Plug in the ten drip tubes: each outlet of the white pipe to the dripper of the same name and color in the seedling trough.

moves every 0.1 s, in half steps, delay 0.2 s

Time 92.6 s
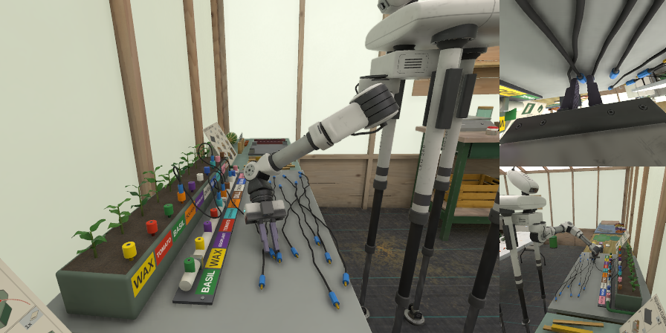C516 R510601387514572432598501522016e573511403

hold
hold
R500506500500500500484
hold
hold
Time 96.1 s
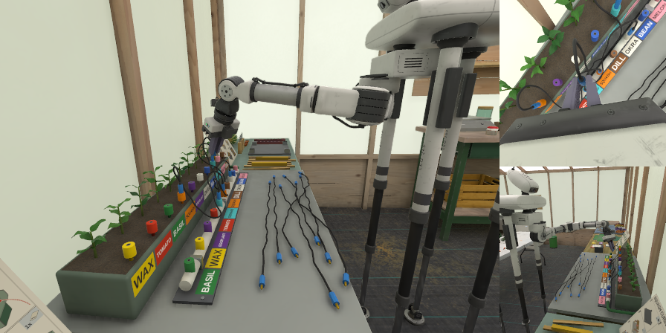C516 R461549457460583538569499573013e568513406

R448548521516490520500
R467538510512492515500
R484526504508496510500
R496512500
R500504500
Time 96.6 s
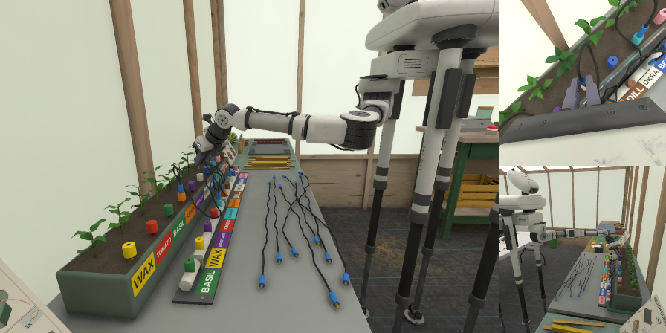C516 R449558462445571544562499578013e566525408

hold
hold
hold
hold
hold
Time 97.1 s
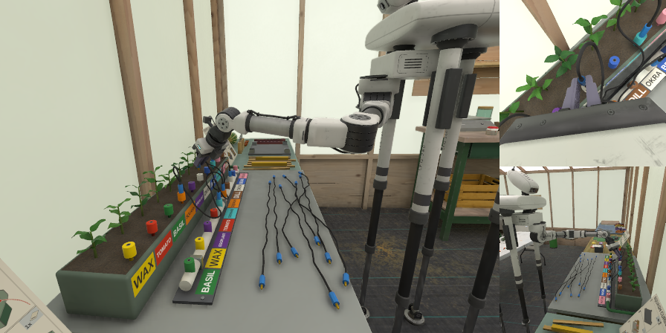C516 R449559462444570545562499578013e566528408

hold
hold
hold
R502510499501498502500
R504518500e507510497
R503520501501500502500e507508497
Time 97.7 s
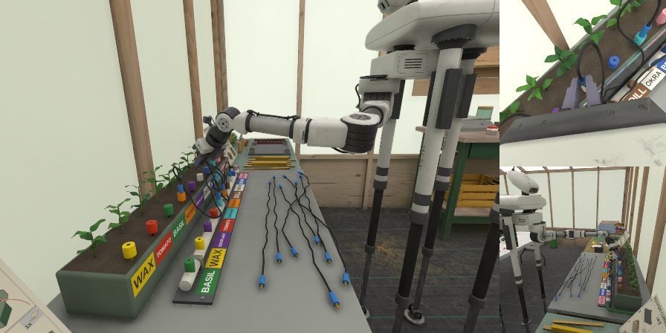C516 R449559462444570545562500578013e566527408

R500516500e504504499
R500514500
R500512500
R502512499
R502518499
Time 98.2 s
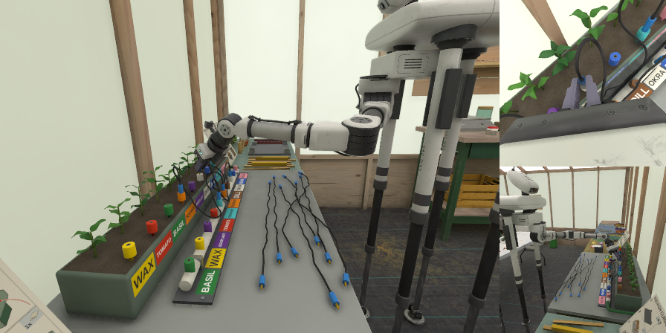C516 R449563462443569545562500579013e567529408

R500522500499500496500
R500526500
R500530500496500495500
R500534500495500493500
R500536500
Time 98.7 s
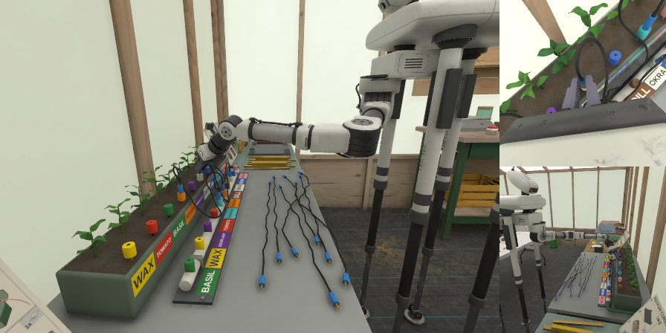C516 R449564461442568545562500579013e568531408

R500538500495500491500
R500538500
hold
R500536500
hold
hold
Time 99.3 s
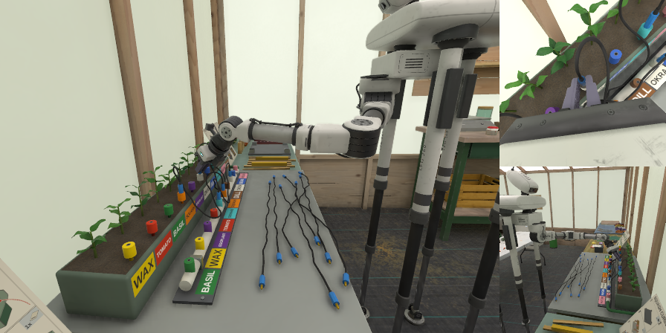C516 R449565462442568544562501579013e568531408

R500538500
R500540500495500491500
hold
hold
hold
R500526500498500494500
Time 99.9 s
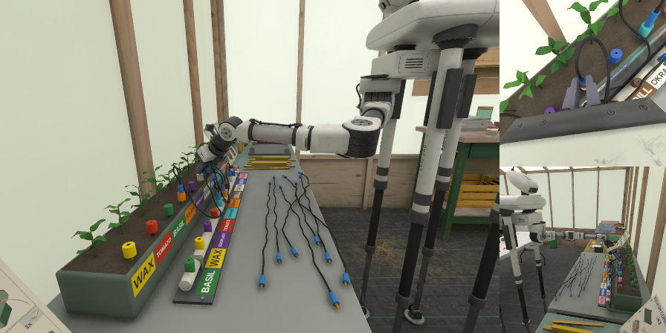C516 R449566462442569544561501579013e567531408

R500514500500500496500
R500504500501500497500e500498500
R500498500502500499500e501492497
R500496500e499492498
Re500498500
hold
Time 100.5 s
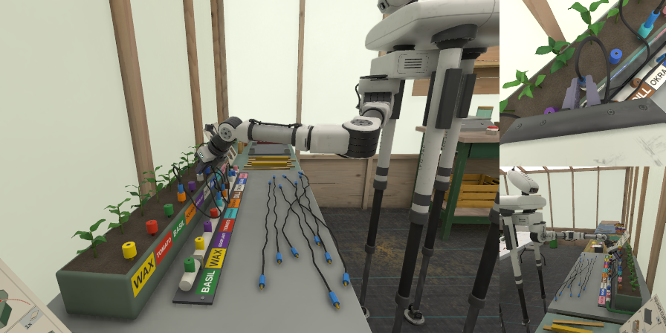C516 R449566462443568545561500579013e568531408

hold
R500498500500500500513
R500500500
hold
hold
hold
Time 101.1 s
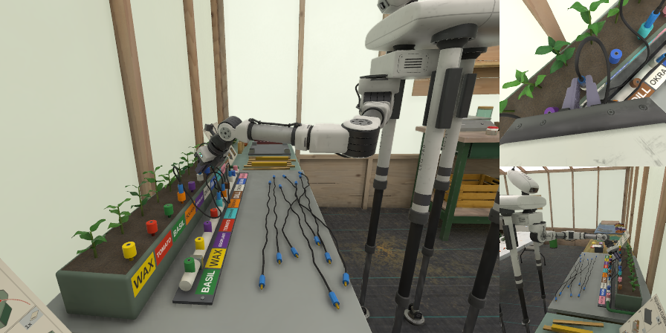C516 R449566462443569545561500579014e568530408

hold
hold
R514486491500502500504
R526468479497502499500
R539444466493506492500
R547432459486512484500
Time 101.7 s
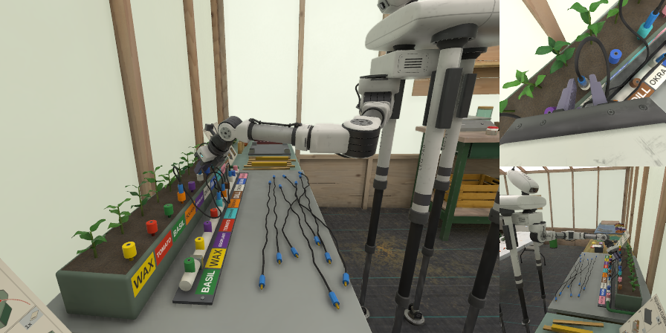C516 R450565461443569545562499579026e568530407

R551430449481518477500e507426489
R552438438478520476500e502424493
R551450425476522477500e501434497
R550462417475522477500e504442500
R547474410475520477500e501450502
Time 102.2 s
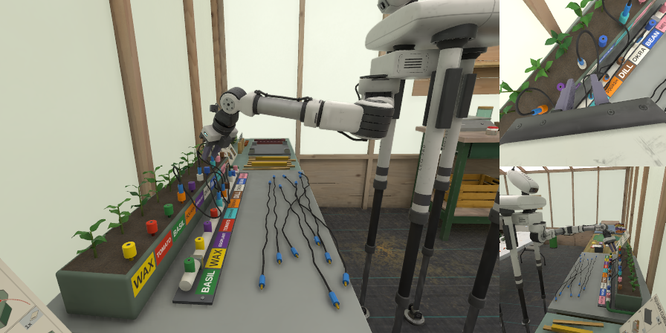C516 R462549450458581541570500571030e572516403

R544486407475520477500e500456504
R542488406473520480500e501456504
R543498405471520481500e501466504
R543502403472520483500e505470502
R541506404470520483500
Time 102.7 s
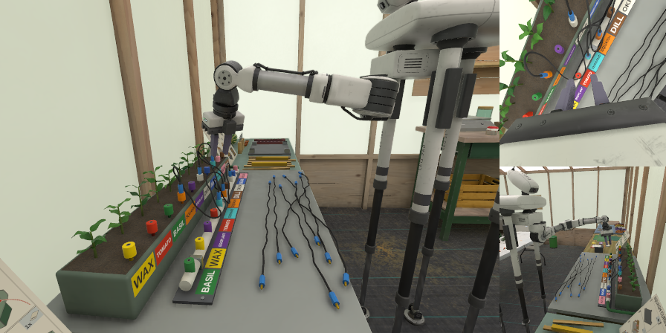C516 R474543428481594527582500557030e573504404

R539510404471520485500
R538514407471522485500
R537520405469522486500e512484498
R537526405468520488500e521484494
R537534409469520490500e524492491
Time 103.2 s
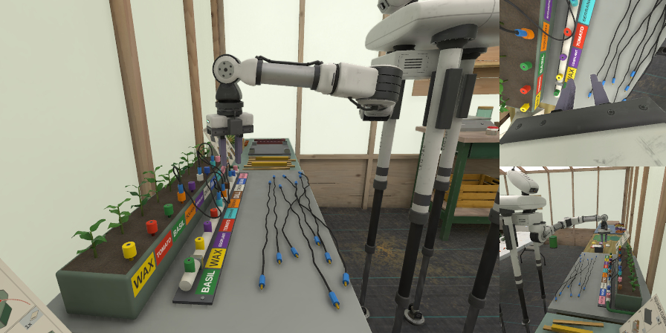C516 R485545404498600505591500541030e575499404

R536540412469520490500e524502489
R533548417467520493500e525508486
R529558423467520493500e527510488
R527568430468522495500e525514486
R524574438468522495500e521518488
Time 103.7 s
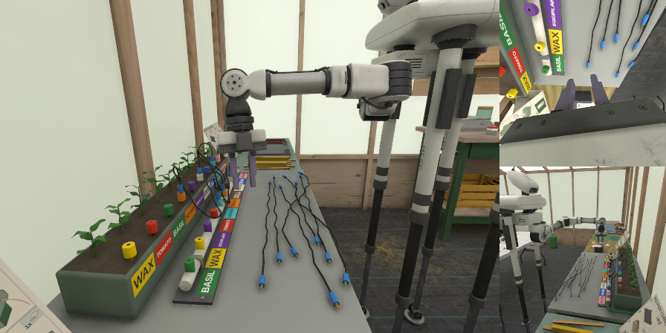C516 R495556378505596473598501522030e582498401

R521582447467522497500e521524488
R516590458468520499516e515530490
R512596468468520501500
R507596478468520501500
R504586488473518502500
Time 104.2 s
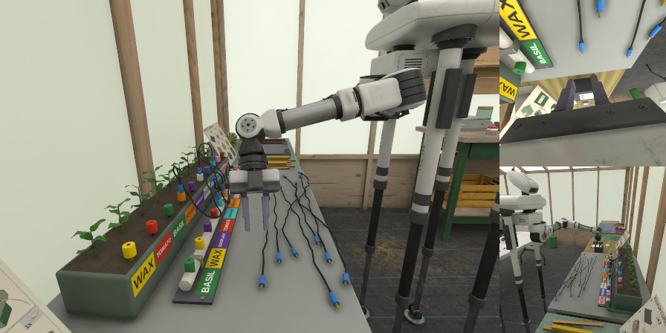C516 R501574365502586449600501505030e586503398

R502570495477516502500
R501546497484512502500
R500528500
R500512500496502501500
hold
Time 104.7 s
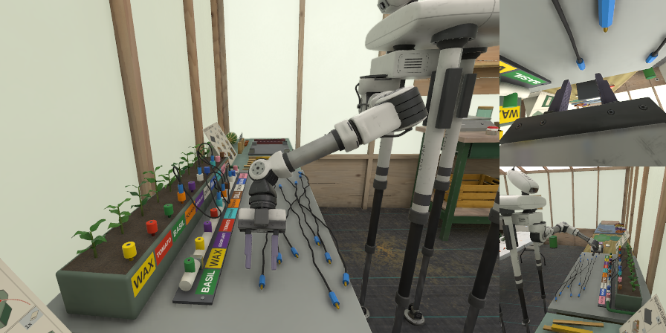C516 R502594361493572431600501490046e586512397

R500500500
hold
hold
hold
R503508501499498498479
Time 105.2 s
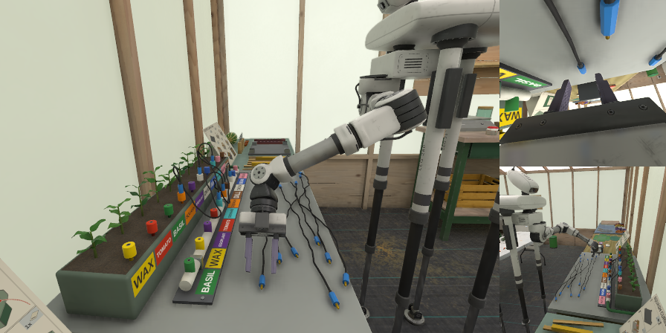C516 R502596361492571430599502490046e586513397

R506516500499496498500e491502503
R504524500502496499500
R502524499
R501524502
R500516500
R498508501
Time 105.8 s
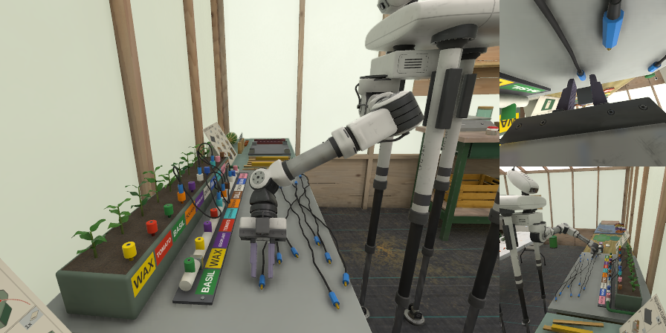C516 R502600361494572430600501492025e585515398

hold
R500504500500500500475
hold
hold
hold
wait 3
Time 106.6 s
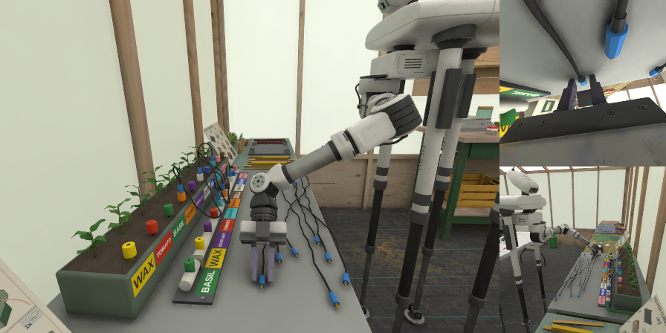C516 R503602361494571430600501492025e584517398

R500504500
hold
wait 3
R500486500506496498500
R499468503510492498500
R497452503519486499500
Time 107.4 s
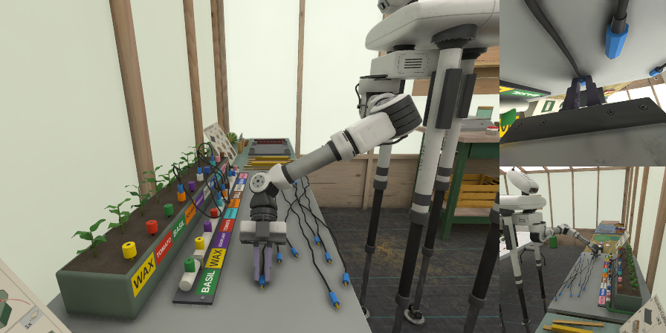C516 R502602361494571430600501492013e584517398

R497448510527482498500
R495446515532480501500
R492448520532480501500
R491450522533480503500
R486452526533478503500
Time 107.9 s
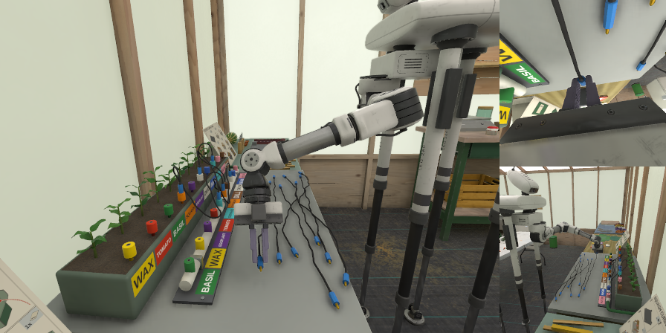C516 R501588365503586449600501508013e585511398

R486456531534478505500e487492505
R481460535534478505500e486492507
R480464537533480507500e485496506
R477466541531480508500
R476470543531478510500
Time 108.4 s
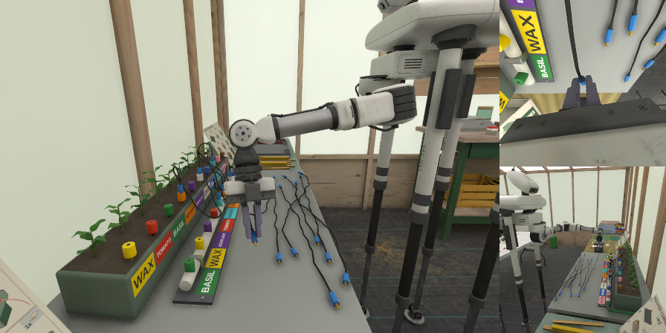C516 R497577373506597478597500526013e581509399

R474474544532478512500
R472478545532478512500
R470482545530480512500
R466486545529480515500
R466490545530480517500e499518498
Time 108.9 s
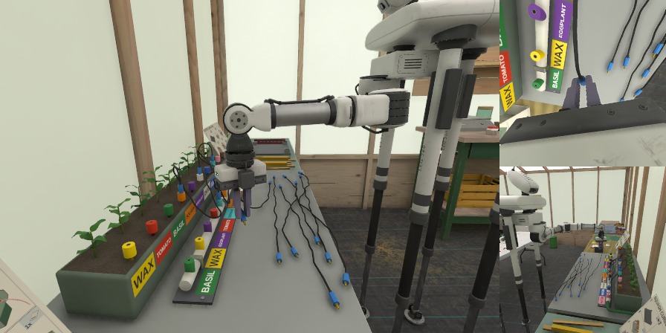C516 R490570384497600506590500544013e579512400

R463494544530478517500
R460496543528478517500
R458502541529480519500
R455506540527480520500
R456512536527478522500
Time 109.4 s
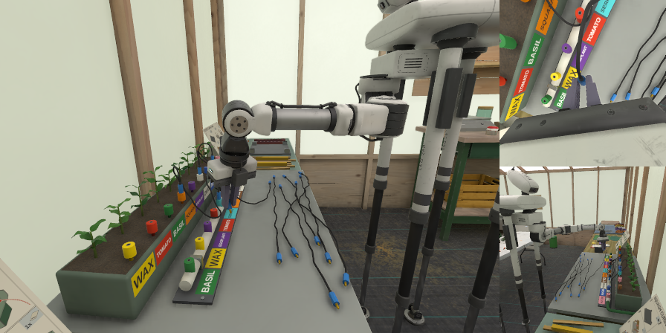C516 R481568394481595526581500558013e579517400

R455516534525480523500e511544500
R455524528524480525500e511548500
R455528523522480524500
R465530515521482522500
R476530509515484518500
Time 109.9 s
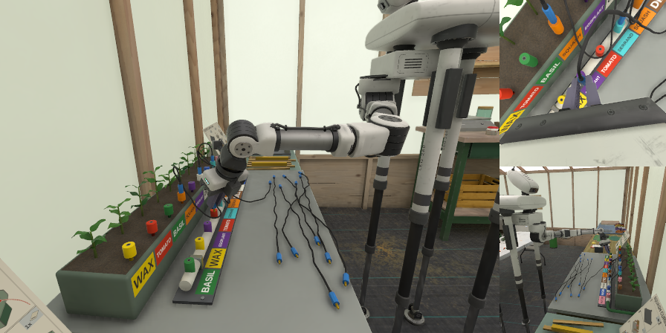C516 R469572402457581541569500572013e581528401

R486524503511490513500
R493514503505494509500
R498506501
hold
hold
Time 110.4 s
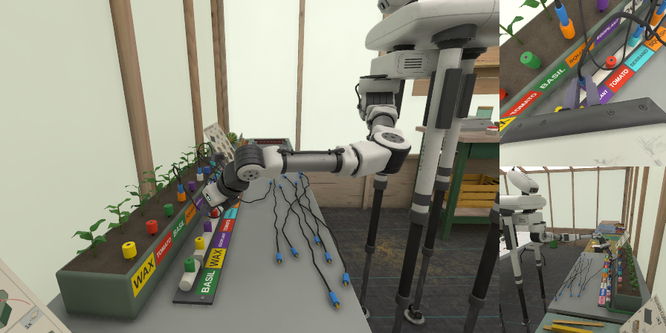C516 R465578404443570544562500579013e584540402

hold
hold
R500500500
R500506500503500501500
R501514502503500503500
R503518501503500503500
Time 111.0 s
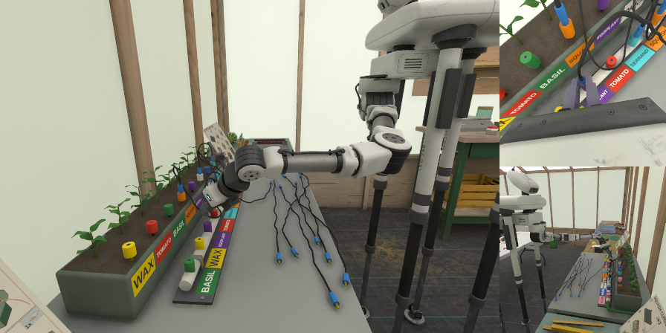C516 R465578404444570544562500579013e584540402

R502516499
R500514500
R500512500
R500512500
R500516500
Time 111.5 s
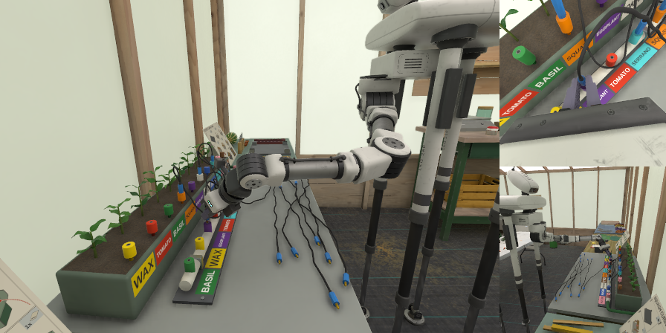C516 R465582404443568545562500579013e585543403

R500522500499500496500
R500528500
R500530500498500494500
R500536500496500495500e496500501
R500540500495500493500
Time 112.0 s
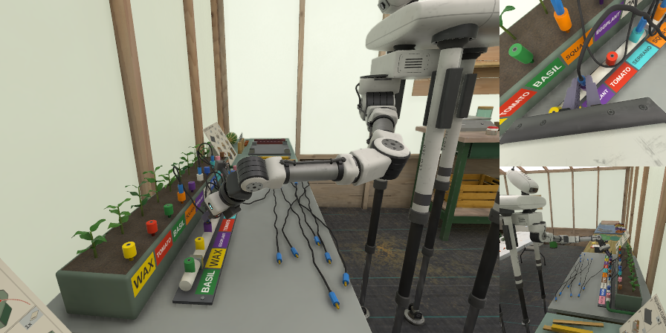C516 R465583404442568545562500579013e584544403

R500544500495500491500
hold
R501538502
hold
hold
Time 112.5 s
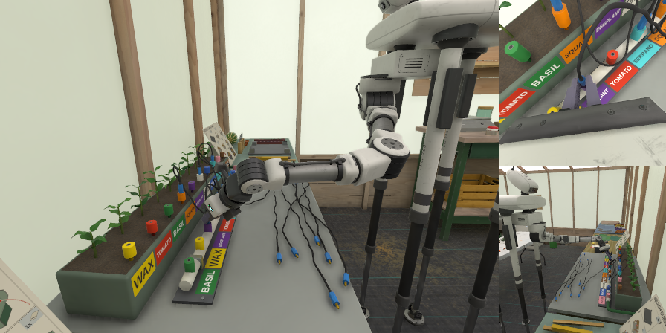C516 R465584404442568545562500579013e584544403

hold
hold
R500526500498500494500
R500516500499500496500
R500506500499500498500
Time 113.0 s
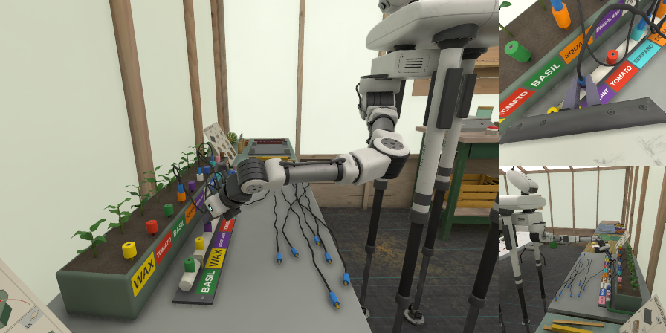C516 R465584404442568545562500579013e584544403

R500498500500500500500
R500496500
hold
hold
R500498500501500502513
R500500500
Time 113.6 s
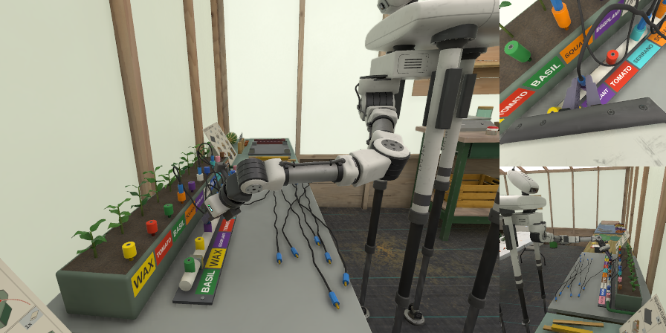C516 R465584404443568545562500579013e585544403

R500500500500500500500
hold
hold
hold
hold
R512484491500500500505
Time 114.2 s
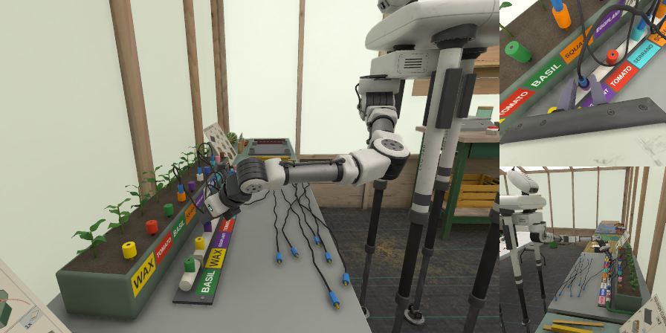C516 R465584404443568545562500579026e585544403

R524462485499498498500
R534436481495488493500e541456472
R536422489491478486500e548434467
R539418501487470481500e546420468
R535418513488468479500e536414476
R534424528490468478500e523408483
